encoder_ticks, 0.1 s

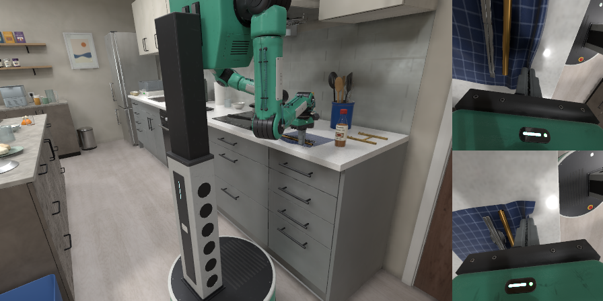R joints -4 3 -14 104 2 -99 113, 420 -174 24, 0 0 -100, -99 16 0, 2. L joints 49 15 -94 88 50 -76 -20, 446 -11 23, -1 1 -100, -99 16 1, 2. Torso joints 944. Base. Camera -603 -831 414, 60 73 -34, 76 -65 -5
1999,2079,1891,3231,2066,920,3337,2,2609,2218,973,3048,2619,1183,1825,2,944,0,0,2048

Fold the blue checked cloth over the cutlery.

2026,2076,1897,3246,2069,884,3332,4,2636,2215,987,3048,2644,1165,1815,5,944,0,0,2048
